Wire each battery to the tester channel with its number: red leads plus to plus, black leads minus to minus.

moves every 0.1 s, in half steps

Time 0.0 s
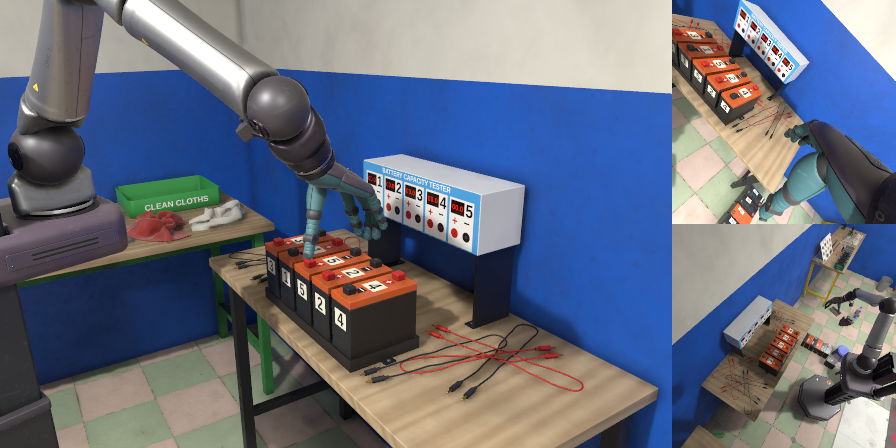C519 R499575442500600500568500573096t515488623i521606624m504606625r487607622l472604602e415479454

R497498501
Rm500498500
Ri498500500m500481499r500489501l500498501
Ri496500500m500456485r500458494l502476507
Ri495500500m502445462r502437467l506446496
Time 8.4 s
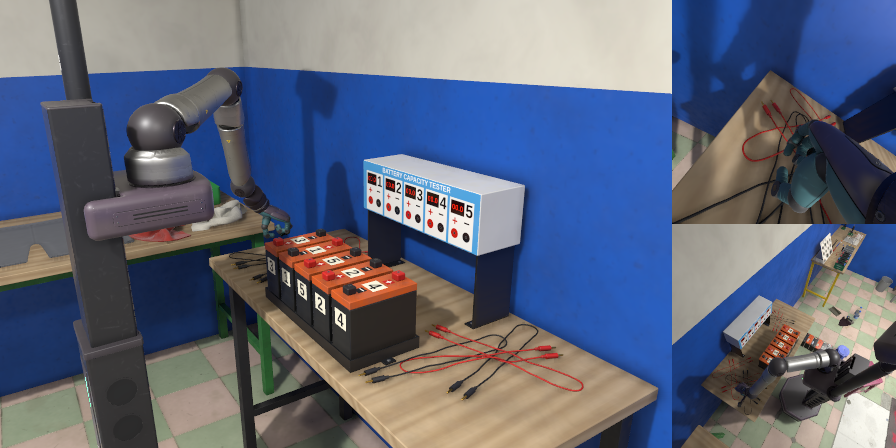C519 R447660681497600506590500544008t517531606i518564608m506543574r490540566l479539560e424531621

R499496493
hold
hold
hold
R493512512500504500500t500496500i499504500
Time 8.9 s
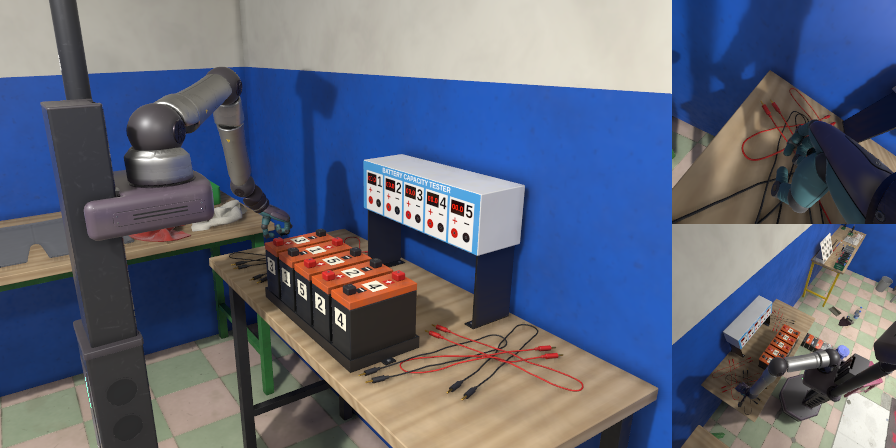C519 R447660681497600506590500544008t517531606i518564608m506543574r490540566l479539560e424531621

R486528529500508500500
R479546545500512500500
R478558552500514500500
R480560542500512500500
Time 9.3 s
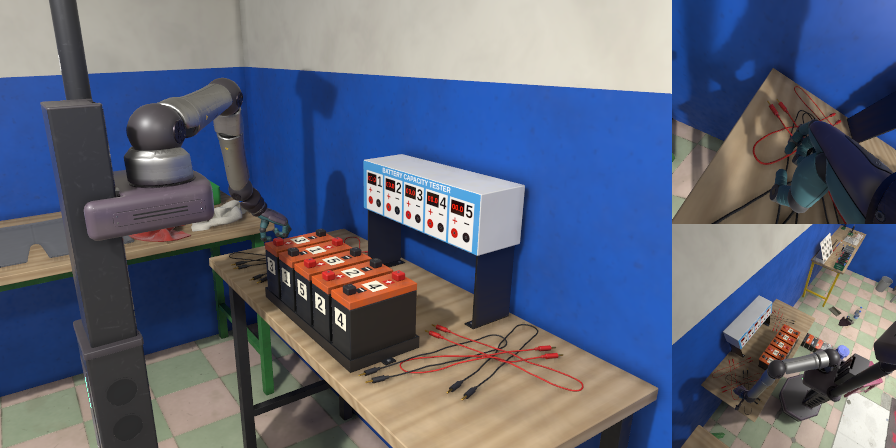C519 R444666687497600506592500540014t517527606i517568608m506543574r490540566l479539560e424540622

R486554527
R493536512
hold
hold
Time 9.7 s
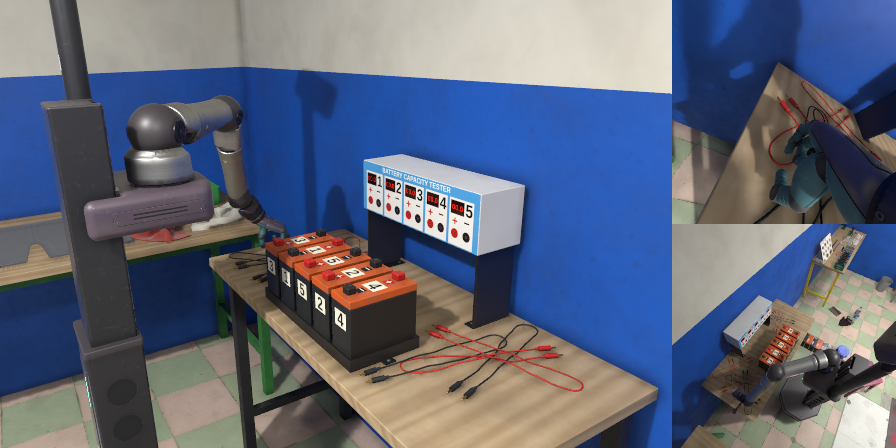C519 R443672691497600506593500537014t517527606i517568608m506543574r490540566l479539560e423549622

hold
hold
hold
R499502497
R499506497
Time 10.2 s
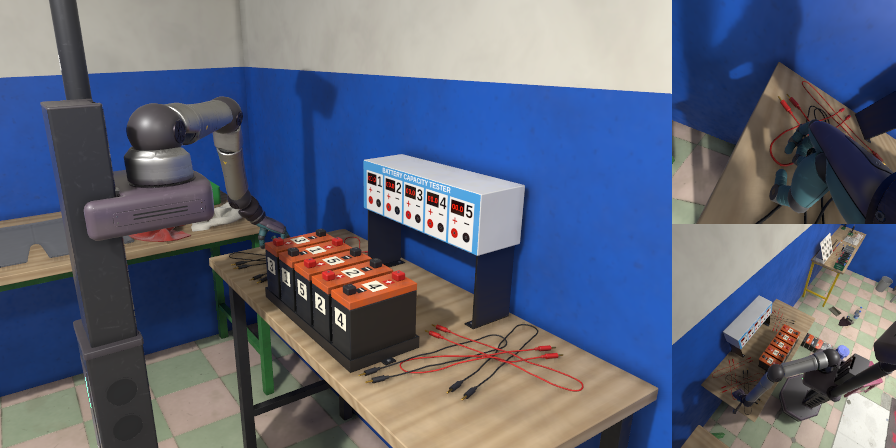C519 R443673691497600506593500537014t517527606i517568608m506543574r490540566l479539560e423550622

R499508497
R499510497
R499510497
R499510497
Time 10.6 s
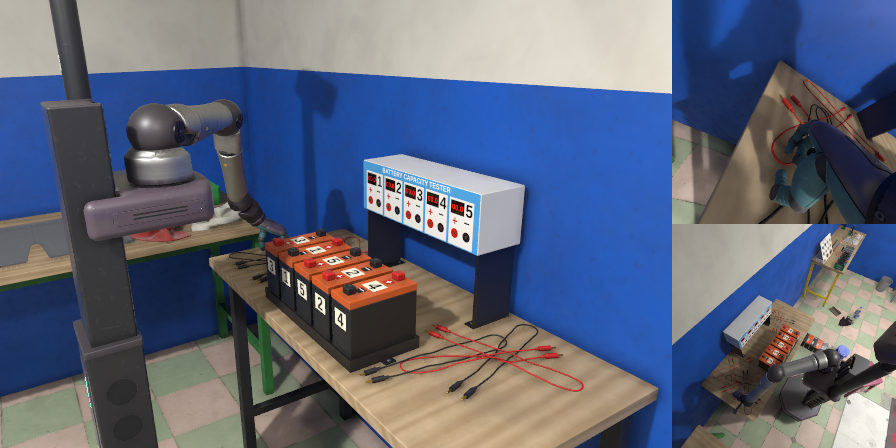C519 R443675691497600506593500537014t517527606i517568608m506543574r490540566l479539560e423552622

R499510497
R499510497
R499510497
R499512497
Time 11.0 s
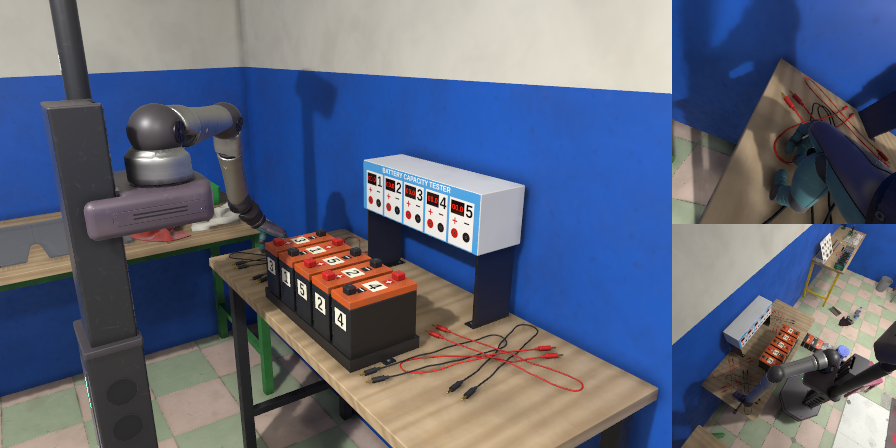C519 R443677691497600506593500537014t517527606i517567607m506543574r490540566l479539560e423554622

R499512497
R499498497
Rt500500501
hold
